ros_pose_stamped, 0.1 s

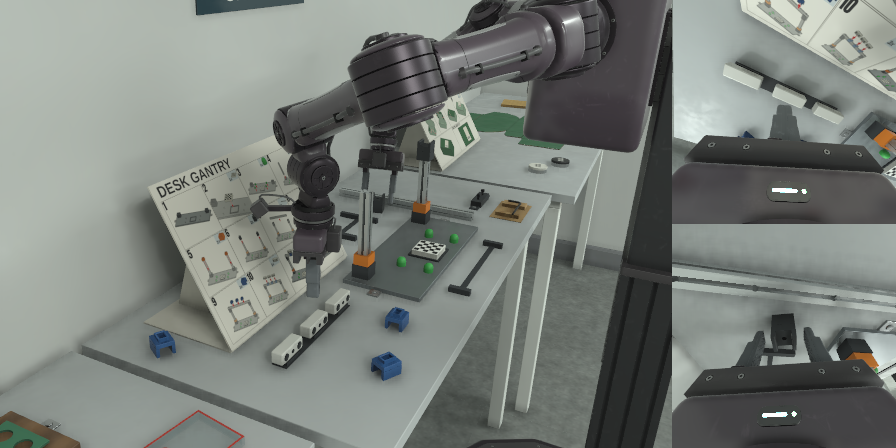R 543 -271 815, -8 33 -94, -97 -23 0, 56. L 397 326 873, 0 0 -100, 34 -94 0, 0. Base. Camera -75 1174 1399, 42 -82 -39, -89 -46 2
right_pose: {position: {x: 0.5426, y: -0.2712, z: 0.8151}, orientation: {x: -0.772, y: 0.612, z: 0.136, w: 0.106}}
right_gripper: {position: 0.0557}
left_pose: {position: {x: 0.3965, y: 0.3264, z: 0.8727}, orientation: {x: 0.985, y: 0.174, z: -0.002, w: 0.002}}
left_gripper: {position: 0.0000}
base: {forward: 0.0000, left: 0.0000, turn_left: 0.000}

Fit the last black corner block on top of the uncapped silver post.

right_pose: {position: {x: 0.5429, y: -0.2710, z: 0.8093}, orientation: {x: -0.772, y: 0.612, z: 0.135, w: 0.107}}
left_pose: {position: {x: 0.3963, y: 0.3264, z: 0.8729}, orientation: {x: 0.985, y: 0.174, z: -0.002, w: 0.002}}
base: {forward: 0.0000, left: -0.0001, turn_left: 0.000}
